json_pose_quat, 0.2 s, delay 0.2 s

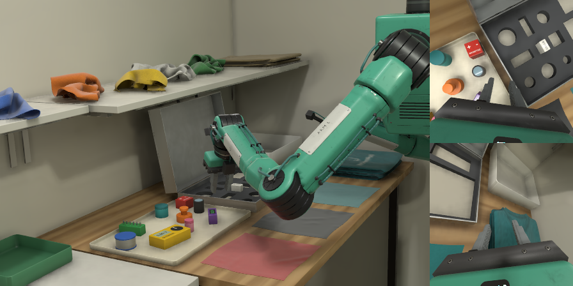R 409 -344 106, 59 -55 -59, 1 -73 69, 49. L 591 94 77, 26 -27 -93, -73 -68 -1, 34. Base. Camera -29 1687 585, 36 -91 -21, -93 -36 -4
{"right": {"position": [0.409, -0.344, 0.106], "rotation": [0.351, 0.884, 0.116, 0.286], "gripper": 0.049}, "left": {"position": [0.591, 0.094, 0.077], "rotation": [0.074, 0.899, -0.392, 0.178], "gripper": 0.034}, "base": [0.000, 0.000, 0.000]}

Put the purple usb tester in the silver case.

{"left": {"position": [0.589, 0.155, 0.074], "rotation": [0.099, 0.842, -0.504, 0.165], "gripper": 0.039}}
